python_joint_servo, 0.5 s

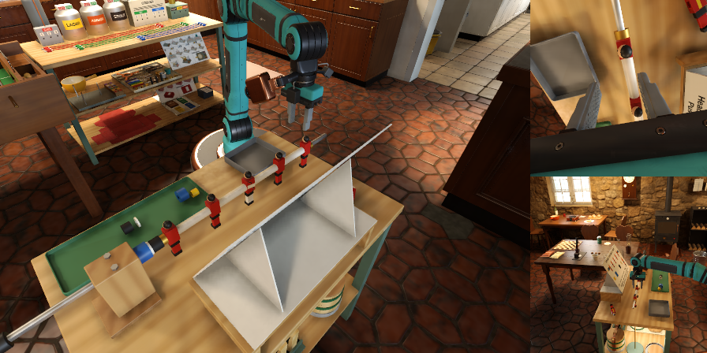R joints -24 4 89 0 87 68, 647 259 223, 1 -1 -100, 70 71 0, 47. Base. Camera 1393 177 672, -75 -2 -66, -2 100 0
arm.servo_j([-0.419, 0.070, 1.546, -0.009, 1.520, 1.194])
arm.gripper.move(0.047)
base.move(0.000, 0.000, 0.000)

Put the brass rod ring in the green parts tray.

arm.servo_j([-0.500, 0.075, 1.670, 0.000, 1.393, 1.273])
